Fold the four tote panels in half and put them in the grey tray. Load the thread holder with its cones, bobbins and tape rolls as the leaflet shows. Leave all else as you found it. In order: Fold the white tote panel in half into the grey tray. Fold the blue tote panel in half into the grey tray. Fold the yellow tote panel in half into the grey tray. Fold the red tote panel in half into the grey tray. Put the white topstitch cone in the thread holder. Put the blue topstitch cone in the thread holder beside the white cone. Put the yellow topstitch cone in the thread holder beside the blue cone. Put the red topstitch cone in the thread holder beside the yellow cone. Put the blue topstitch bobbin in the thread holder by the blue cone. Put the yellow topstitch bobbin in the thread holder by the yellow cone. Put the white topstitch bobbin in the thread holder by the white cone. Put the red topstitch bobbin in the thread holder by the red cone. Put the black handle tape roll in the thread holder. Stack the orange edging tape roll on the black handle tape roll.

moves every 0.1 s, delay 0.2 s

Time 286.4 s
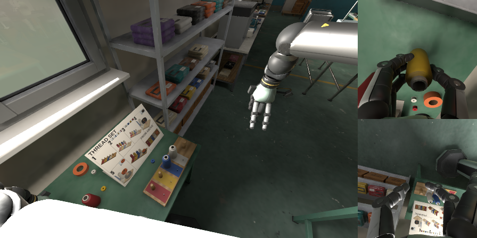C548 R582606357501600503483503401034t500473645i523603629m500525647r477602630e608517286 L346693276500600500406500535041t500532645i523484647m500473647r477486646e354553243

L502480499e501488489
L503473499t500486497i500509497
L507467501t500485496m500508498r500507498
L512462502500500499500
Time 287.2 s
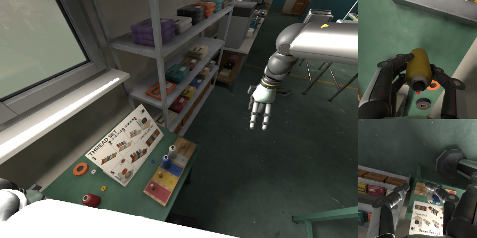C548 R582606357501600503483503401034t500473645i523603629m500525647r477602630e608518287 L353669278500600500407500536041t500532645i523484647m500474646r477487647e356541228

L530483508500502499500e500498499
L534487508e499503505
L538490510500502500500
L540491510500502500500
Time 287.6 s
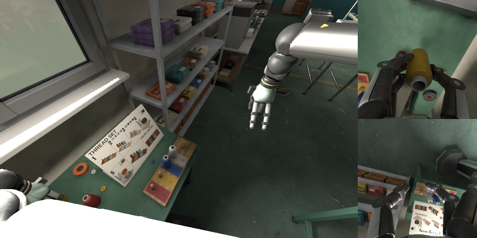C548 R582606357501600503483503401034t500473645i523603629m500525647r477602630e608517287 L366661282501600500407501538041t500532645i523484647m500474646r477487647e357540226

L541492511500502500500
L541495511500502500500
L541497510500502499500
L540499510500502499500
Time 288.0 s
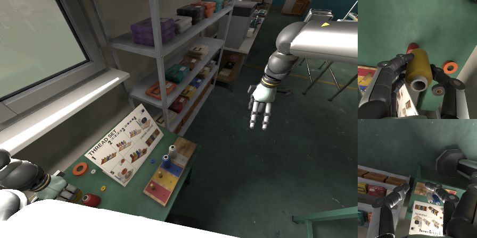C548 R582605357501600503483503401034t500473645i523603629m500525647r477602630e608517287 L384657287500600500409500541041t500532645i523484647m500474646r477487647e355542234

L539500510500502500500
L540501510500502500500
L539503510
L539504509500502500500
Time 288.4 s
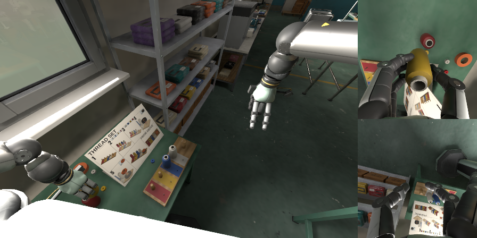C548 R582605357501600503483503401034t500473645i523603629m500525647r477602630e608517286 L401658292500600500410500544041t500532645i523484647m500474646r477487647e354548249

L540504509500502500500
L539504510500502500500
L539504511500502500500e517519552
L539505511500502500500e522516553
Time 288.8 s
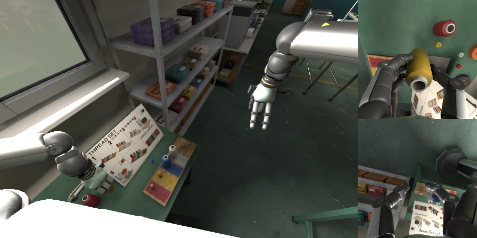C548 R582605357501600503483503401034t500473645i523603629m500525647r477602630e608517286 L418660296500600500411500546041t500532645i523484647m500474646r477487647e357558269

L538504513
L537505512500501500500
L537505513
L537505513500501500500
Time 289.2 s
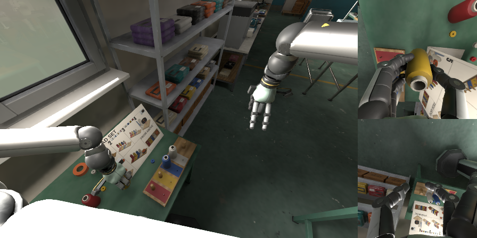C548 R582606356501600503483503401034t500473645i523603629m500525647r477602630e608517286 L435663302500600500412500548041t500532645i523484647m500474646r477487647e368565290

L537505514e534508539
L537505514501501500500e537500539
L536505516501502500500e538497536
L536506516e537502530
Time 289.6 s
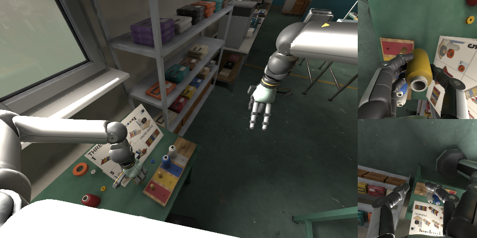C548 R582606356501600503483503401034t500473645i523603629m500525647r477602630e608517286 L451666308500600500413500549041t500532645i523484647m500474646r477487647e383569307

L533506515e534505523
L530505514
L525504512500501499500
L519503509e522496512
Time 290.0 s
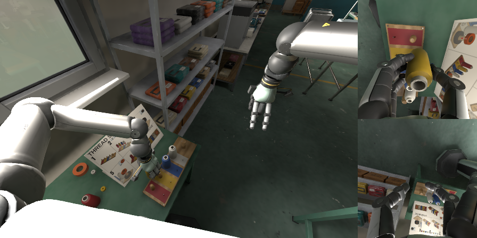C548 R582606356501600503483503401034t500473645i523603629m500525647r477602630e607517286 L465669316500600500413500550041t500532645i523484647m500474646r477487647e398570318

L511502505e517491510
L505500502501500500500
hold
hold
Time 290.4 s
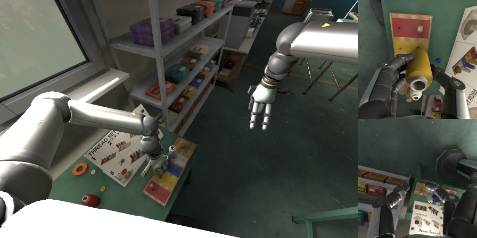C548 R582606356501600503483503401034t500473645i523603629m500525647r477602630e607517286 L471670318500600500414500551041t500532645i523484647m500474646r477487647e405568322

hold
hold
L499499499
hold
L499499499
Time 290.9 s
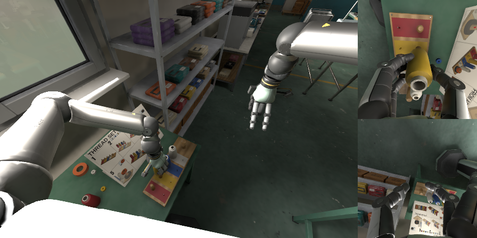C548 R582606356501600503483503401034t500473645i523603629m500525647r477602630e607517286 L471670318500600500414500551041t500532645i523484647m500474646r477487647e404568322

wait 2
L499500499
L499502499
L499504499
L500505499
L500505499
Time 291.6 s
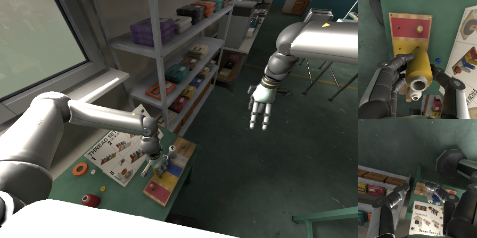C548 R582606356501600503483503401034t500473645i523603629m500525647r477602630e608517286 L471671319500600500414500551041t500532645i523484647m500474646r477487647e404569322

L499504499
L499504499
L500504499
L500505499
